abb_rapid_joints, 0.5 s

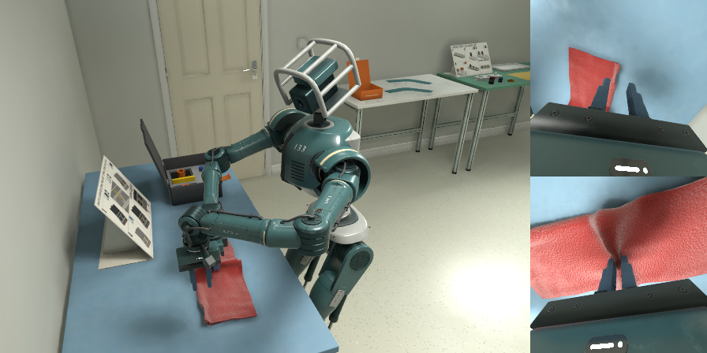R joints 76 -1 -95 74 -102 82 -103, 439 85 44, 1 1 -100, -1 -100 -1, 10. L joints 91 52 -91 88 90 -90 125, 513 301 167, 0 1 -100, 100 -2 0, 30. Torso joints 416. Base. Camera 596 1190 945, -26 -85 -46, -95 31 -3
T_ROB_R: MoveAbsJ [76.3,-1.3,-94.6,74.2,-102.5,81.6,-102.6], vmax, fine, tool0;
T_ROB_R: g_MoveTo 10.0;
T_ROB_L: MoveAbsJ [91.3,51.6,-91.3,87.6,90.4,-90.0,125.1], vmax, fine, tool0;
T_ROB_L: g_MoveTo 30.1;
Set_torso [416.4];
Set_base [0.0,0.0,0.0];

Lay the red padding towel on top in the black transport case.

T_ROB_R: MoveAbsJ [84.7,1.2,-88.6,79.7,-95.6,89.8,-101.2], vmax, fine, tool0;
T_ROB_R: g_MoveTo 5.3;
